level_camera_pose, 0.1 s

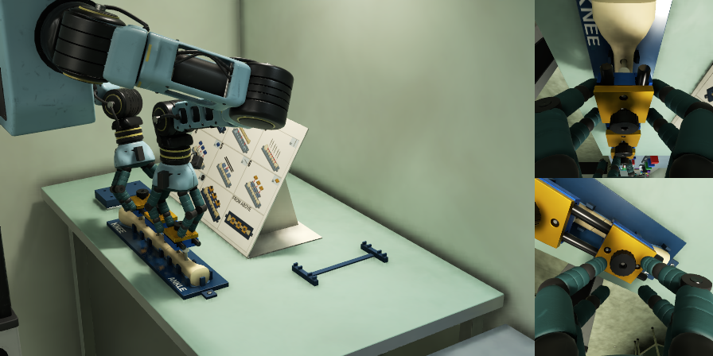R -184 684 1452, -3 100 -7, 89 0 -45, 34, tips 19 -25 131, 19 25 131, -19 24 131, -19 -25 131. L -277 710 1631, 18 94 -29, 85 -1 53, 47, tips 19 32 131, 19 -31 131, -19 -31 130, -19 31 130. Base. Camera 795, 0 37 93, 100 0 0
R454671613497600493589500455034t500500500i500500500m500500500r500500500 L431678658518594471585499553047t500500500i500500500m500500500r500500500 B500500500

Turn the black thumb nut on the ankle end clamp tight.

R457671613502600492599500514034t500499500 L431677658518594472585499553031t500490498i500515497m500518496r500484496
